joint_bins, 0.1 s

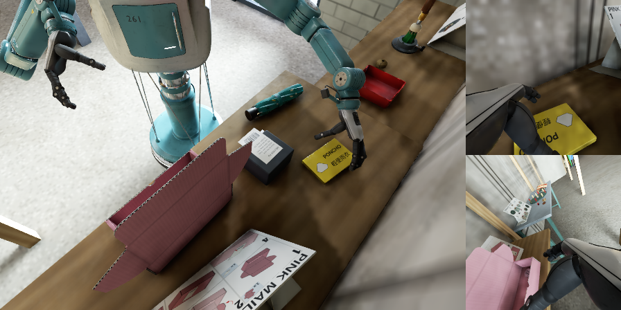R joints 57 32 -43 144 23 -106 150, 485 -96 1075, 59 72 -36, 59 -69 -42, 96, tips 15 -12 123, 21 106 124, 4 106 125. L joints 20 60 -7 68 82 -37 16, 551 564 825, 33 -42 -84, -83 -55 -6, 96, tips 15 27 115, 21 -117 118, 4 -116 120. Torso joints 266. Base. Camera 977 239 1516, -53 2 -85, 4 100 -1

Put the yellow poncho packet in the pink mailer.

128 128 128 128 128 128 128 255 128 128 128 128 128 128 128 128 128 128 128 128 127 128 128 127 255 128 128 128 128 128 128 128 128 128 128 128 128 128
